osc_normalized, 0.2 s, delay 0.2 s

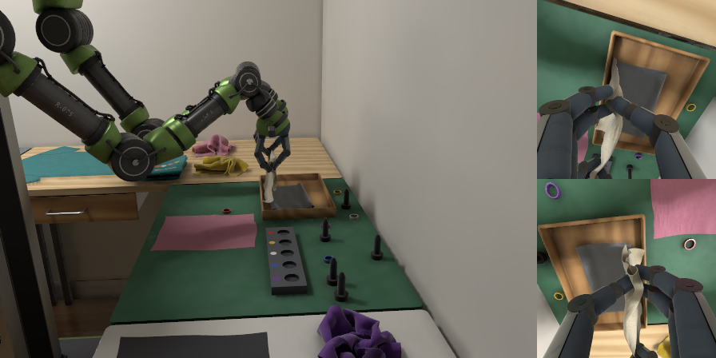R 654 44 130, 1 0 -100, -100 1 -1, 0, tips 0 2 142, 12 15 145, -12 13 146. L 661 191 136, 0 0 -100, 99 16 0, 0, tips 0 -10 139, 12 -24 145, -12 -22 145. Base. Camera 589 -1149 509, 4 94 -33, 100 -5 -2

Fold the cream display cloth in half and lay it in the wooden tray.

[-0.084, 0.003, 0.028, 0.000, 0.000, 0.000, 1.00, 0.000, 0.000, 0.000, 0.000, 0.000, 0.000, 0.000, 0.000, 0.000, -0.084, 0.001, 0.027, 0.001, 0.004, 0.005, 1.00, 0.000, 0.000, 0.000, 0.000, 0.000, 0.000, 0.000, 0.000, 0.000, 0.000, 0.000, 0.000]
